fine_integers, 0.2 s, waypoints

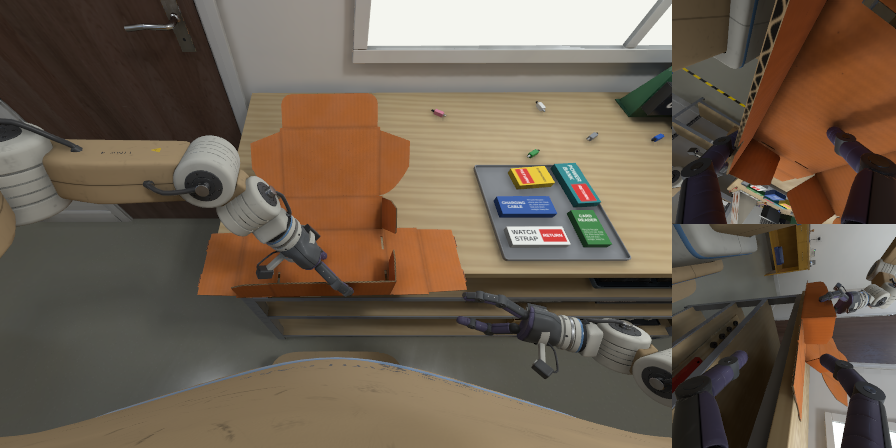R 243 -263 816, 32 92 -24, 20 18 96, 84, tips 0 -51 146, 0 50 147. L 306 1 858, -7 -51 -86, 82 46 -34, 93, tips 0 58 145, 0 -52 146. Base. Head 0 58. Camera 85 -3 1400, 52 0 -85, 0 -100 0
24318,-26275,81578,5401,23127,18539,8386,0,-5056,14595,0,4991,14659,30572,105,85802,13469,25278,-7465,9314,0,5799,14525,0,-5175,14631,0,0,0,7,10187

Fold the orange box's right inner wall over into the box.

24725,-26343,76778,5190,23135,18416,8391,0,-5013,14596,0,5006,14696,29692,418,84477,13105,25963,-8203,7815,0,5550,14565,0,-5002,14641,28,-11,1,55,10169
